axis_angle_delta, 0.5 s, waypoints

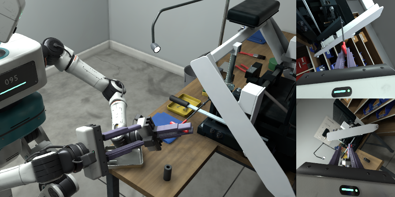R 645 61 1045, 24 96 -14, 42 -23 -88, 36. L 689 287 947, 83 41 38, -29 -27 92, 10. Camera 1056 -463 1632, -48 67 -57, 80 60 4

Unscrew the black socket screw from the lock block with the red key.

right position: 0.1 5.0 -5.8; rotation: -0.45 0.17 -0.88 13.4
left position: -5.3 -4.3 -3.5; rotation: 0.52 0.55 -0.66 32.7; gripper: 0.0
